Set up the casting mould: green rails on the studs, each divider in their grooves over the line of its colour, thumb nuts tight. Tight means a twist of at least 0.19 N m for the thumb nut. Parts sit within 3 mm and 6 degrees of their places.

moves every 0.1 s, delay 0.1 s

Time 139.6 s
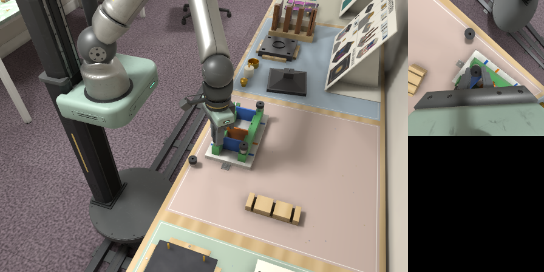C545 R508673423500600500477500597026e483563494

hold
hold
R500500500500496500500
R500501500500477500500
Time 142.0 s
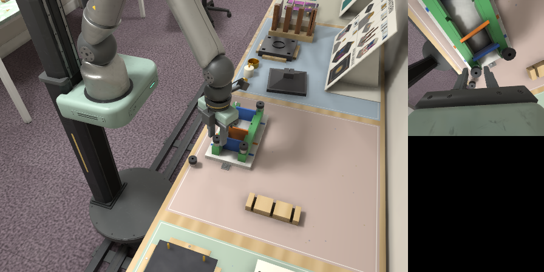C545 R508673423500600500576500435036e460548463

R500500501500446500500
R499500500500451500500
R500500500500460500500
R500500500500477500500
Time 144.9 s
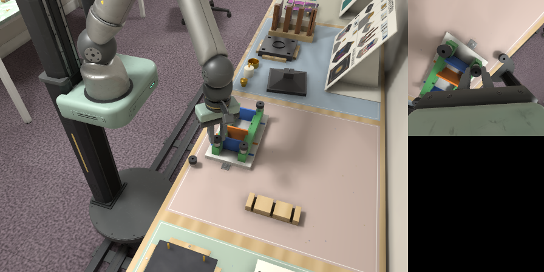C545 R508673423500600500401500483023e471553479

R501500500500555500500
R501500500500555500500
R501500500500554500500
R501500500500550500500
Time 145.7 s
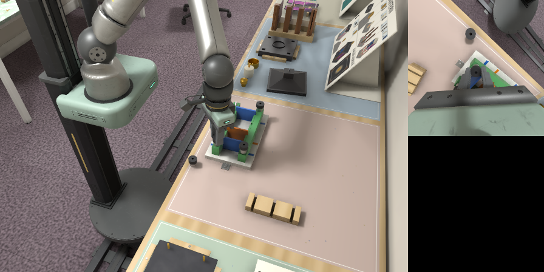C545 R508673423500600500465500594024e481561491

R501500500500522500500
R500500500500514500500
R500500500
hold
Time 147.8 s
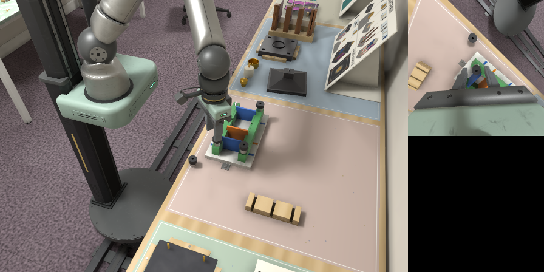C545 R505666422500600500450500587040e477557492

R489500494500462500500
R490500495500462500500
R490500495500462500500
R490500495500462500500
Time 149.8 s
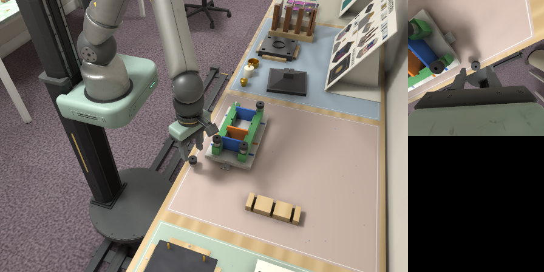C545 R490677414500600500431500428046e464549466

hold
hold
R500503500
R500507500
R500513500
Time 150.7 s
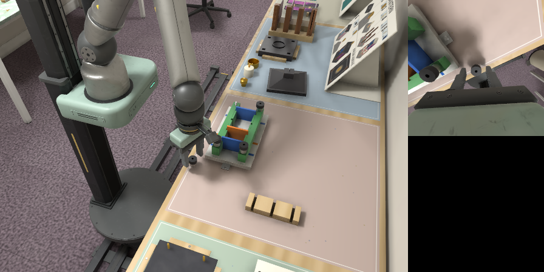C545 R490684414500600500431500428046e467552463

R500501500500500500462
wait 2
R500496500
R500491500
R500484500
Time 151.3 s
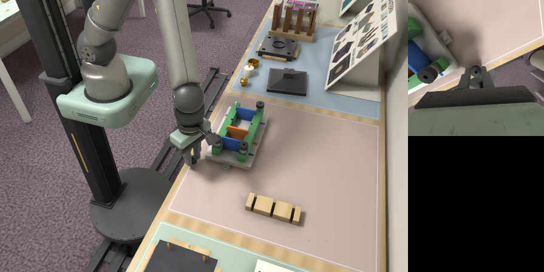C545 R490684414500600500431500428025e468553463

R500478500
R501471500500499500500
R502468502500496500500e483487517
R503470506500491501500
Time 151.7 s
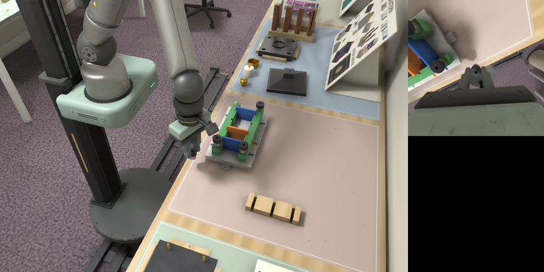C545 R490674414501600500431501427025e462548467

R505475510500485501500
R509483514500477500500
R512489518500470500500
R515495522500464500500
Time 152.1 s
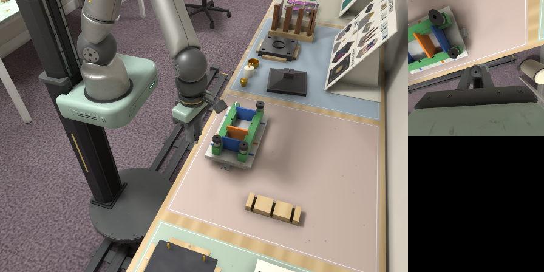C545 R493663418500600500450500413025e454544473

R516499525500461500500
R516500525500459500500
R516500525500459500500
R516500525501459500500
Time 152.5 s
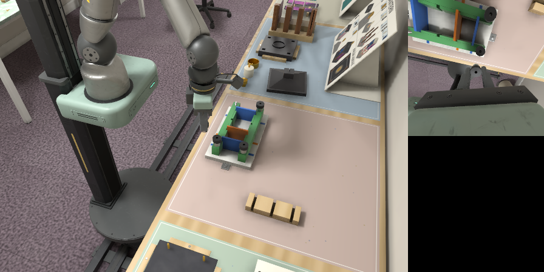C545 R500662430500600500514500401025e451542475

R516500526501459500500
R516500526500459499500
R516500525500459499500
R516500525500459500500
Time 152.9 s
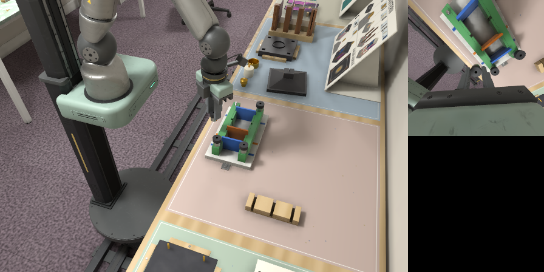C545 R506662440500600500564500423025e450542475

R516500525500459500500
R516500525500458500500e505501505
R516500526500458500500
R516500526500459500500
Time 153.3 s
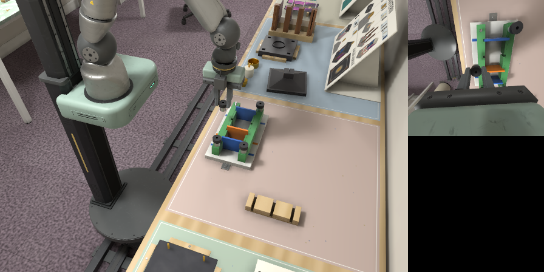C545 R513662451500600500597500477025e452542477

R516500524501460500500
R515501523501462500500
R514503521500466499500
R511505517500473499500
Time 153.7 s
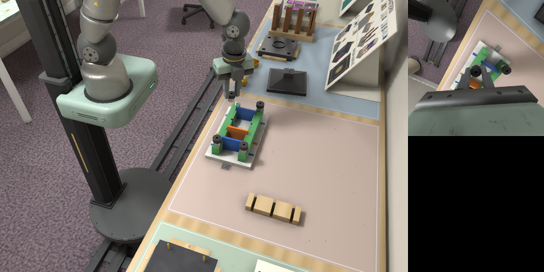C545 R521662463500600500590500544025e455543477

R508508512500479500500
R505509508500487500500
R502508504500494500500
R500507501
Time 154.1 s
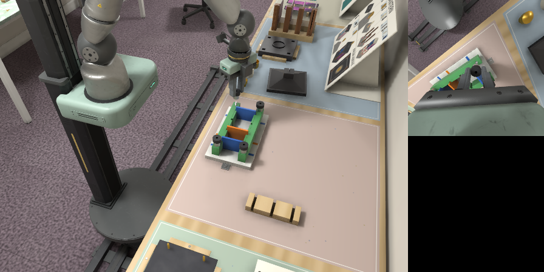C545 R524666468500600500575500566025e459545477

R500505500
R500503500
R500502500
R500502500
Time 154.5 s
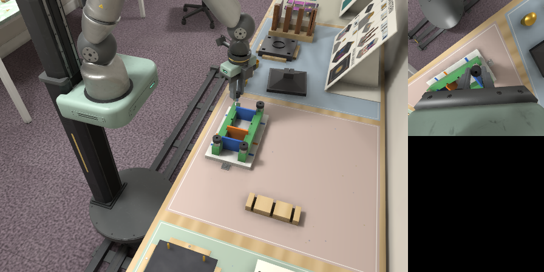C545 R524668468500600500574500567025e460546477

hold
hold
hold
R500500500500499500500
R500502500
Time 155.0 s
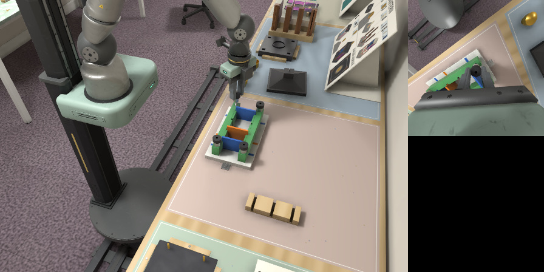C545 R524668468500600500574500567025e460546476

R500503500
R500504500
R500505500
R500505500
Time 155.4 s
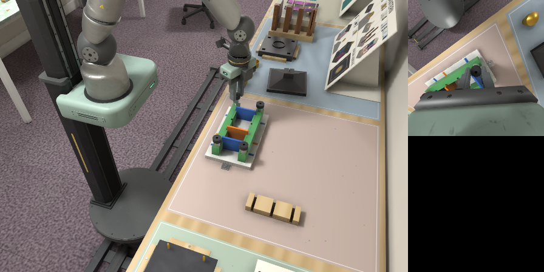C545 R524670468500600500574500568025e462547476

R500505500
R500504500
R500504500
R500504500
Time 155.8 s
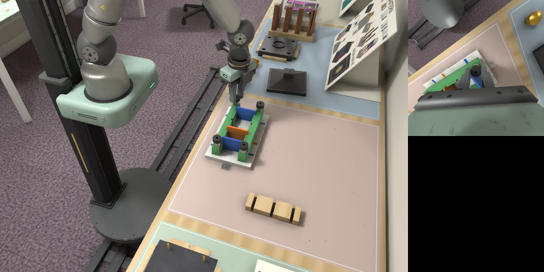C545 R524672468500600500574500568025e463547476

R500504500
R500500500
hold
hold
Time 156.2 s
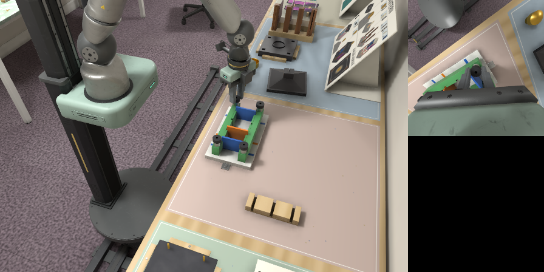C545 R524672468500600500574500568025e463547476

hold
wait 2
R500500500500524500500
R500500500500547500500
R500500500500554500500
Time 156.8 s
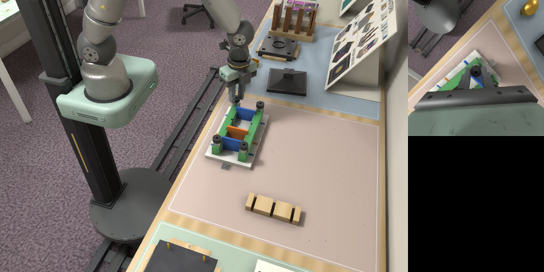C545 R524672468500600500588500547025e463547477

R500500501500554500500
R500500501500554500500
R500500501500555500500e503501516
R500500501500555500500
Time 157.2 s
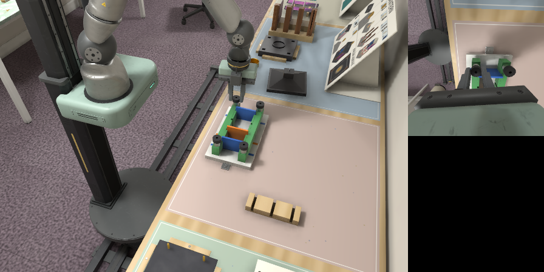C545 R524672468500600500594500467025e464547482

R500500501500554500500
R500500501500554500500
R500500501500555500500
R501500501500555500500e503504518
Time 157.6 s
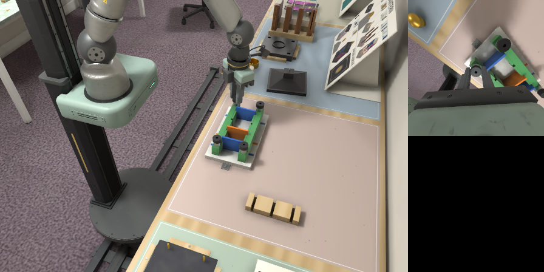C545 R524672468500600500539500408025e465548489

R501500501500554500500
R501500501500554500500
R501500501500555500500
R501500501500555500500e504506520
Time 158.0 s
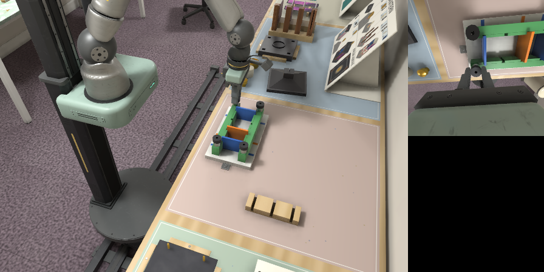C545 R524672468500600500457500410025e466550496

R501500501500554500500
R501500501500554500500
R501500500500554500500
R501500500500555500500e505510523
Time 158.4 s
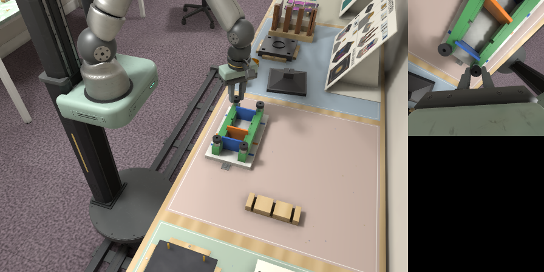C545 R524672468500600500404500471025e468553504

R501500500499555500500
R501500500499554500500
R501500500500553500500
R501500500500549500500
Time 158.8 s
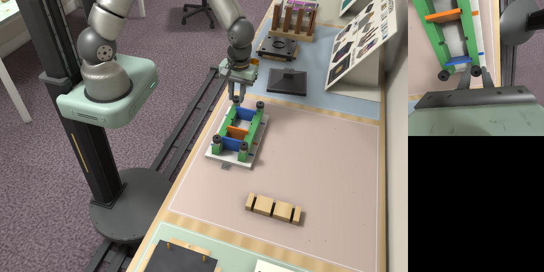C545 R524672468500600500420500560024e470559516

R501500500500541500512
R501500500500524500500e503508512
R500501500500504500500
R499501500500477500500
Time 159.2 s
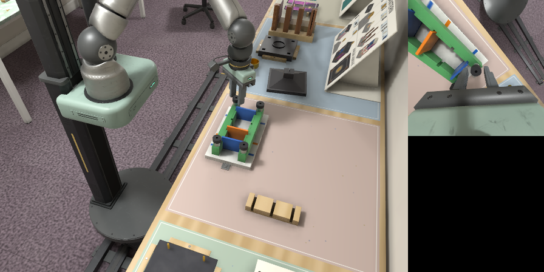C545 R524672469500600500448500585036e472562521

R499500499500456500500
R499500499500447500500
R500500500500445500500e495487480
R500500500500445500500
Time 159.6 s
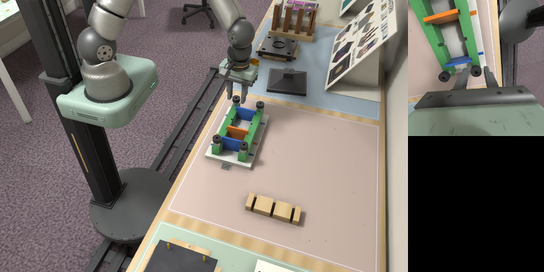C545 R524672468500600500403500526036e470556512

R500500500500445500500
R500500499500446500500
R500499500500446500500
R500499500500446500500e495493483
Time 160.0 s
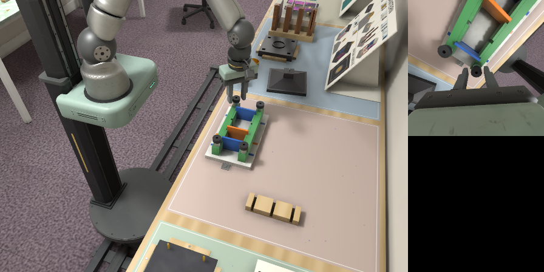C545 R524672468500600500411500455036e468553504

R500500500500446500500
R500501500500445500500
R500500500500445500500
R499500500500446500500
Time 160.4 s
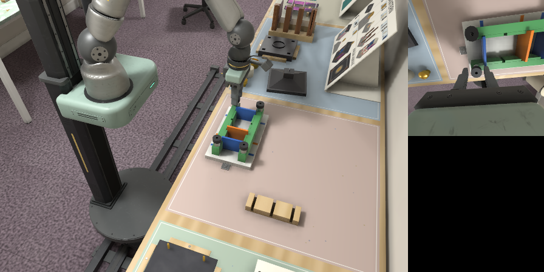C545 R524672468500600500474500403036e466550496

R500500500500446500500e497497486
R500500500500446500500
R500500501500445500500
R500499500500445500500
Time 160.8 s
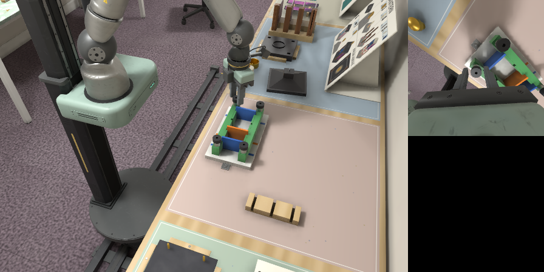C545 R524672469500600500554500416036e465548489

R500499499500446500500
R500500500500446500500
R500500500500446500500e499499489
R500500500500446500500
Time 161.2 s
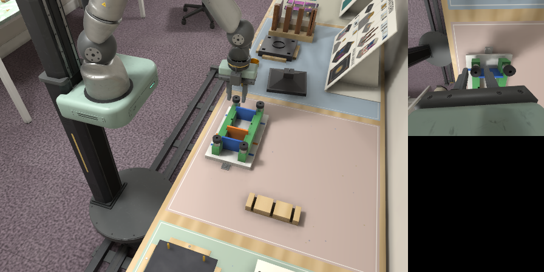C545 R524672468500600500600500494036e464547481

R500500500500446500500
R500500500500451500500
R500500500500460500500
R500500500500477500500
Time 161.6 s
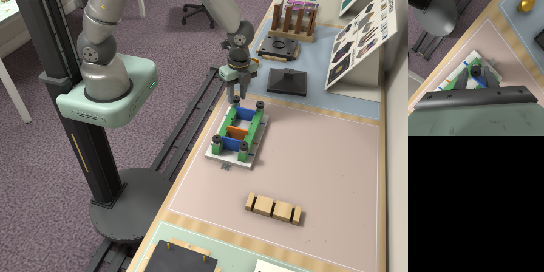C545 R524672468500600500582500557036e463547477

R500500500500492500500
hold
R500500500500500500464
hold
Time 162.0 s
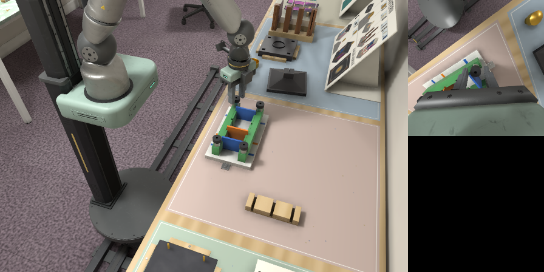C545 R524672468500600500574500568036e463547475

hold
hold
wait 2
R500500501500524500500
R500500501500547500500
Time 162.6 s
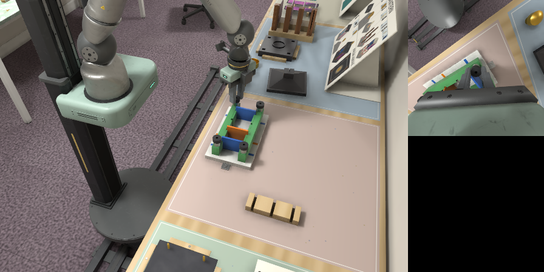C545 R524672468500600500583500556024e463547476

R500500501500554500500e502501516
R500500500500555500500
R500500500500555500500
R500500500500554500500
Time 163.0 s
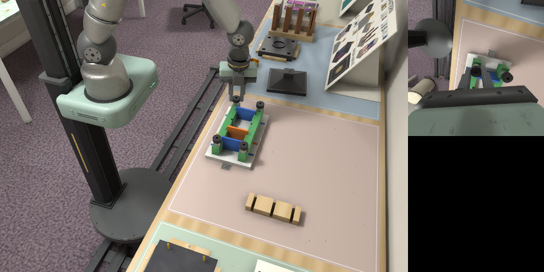C545 R524672468500600500597500476024e464547482

R500500500500554500500
R500500500500555500500e504502517
R500500500500555500500
R500500500500555500500
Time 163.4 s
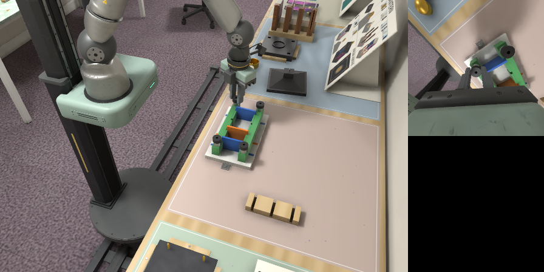C545 R524672468500600500557500418024e464548487

R500500500500554500500
R500500500500554500500
R500501500500554500500e504505519
R500501501500554500500
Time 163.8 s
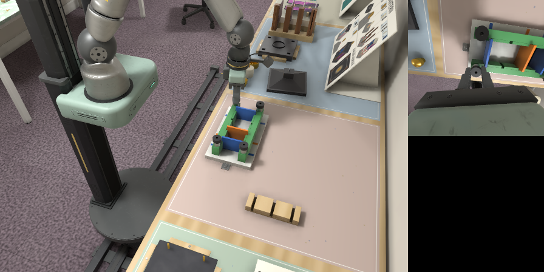C545 R524672468500600500467500406024e466550496

R500500501500555500500
R500500501500555500500
R500500501500554500500
R500501501500554500500e505509522
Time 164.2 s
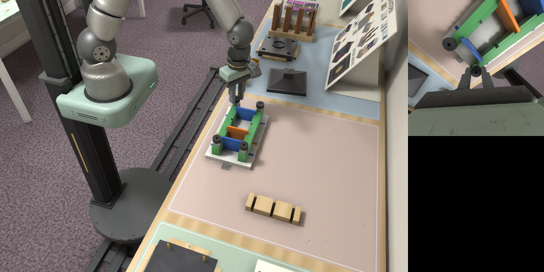C545 R524672468500600500408500461024e468552504

R500501501500555500500
R500501501500555500500
R500501501500554500500
R501500501500553500500e506514523
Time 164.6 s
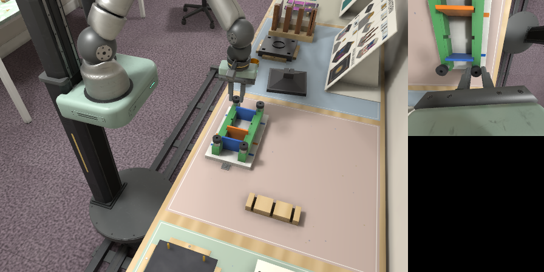C545 R524672468500600500409500543024e470557514

R501500501500548500500
R501500501500541500513
R501500501500524500500
R500501500500508500500
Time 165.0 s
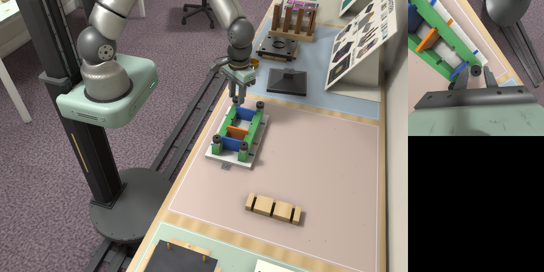C545 R524672469500600500448500585037e471562521

hold
R499500499500496500500
R500500500500476500500
R500500500500458500500e496490485
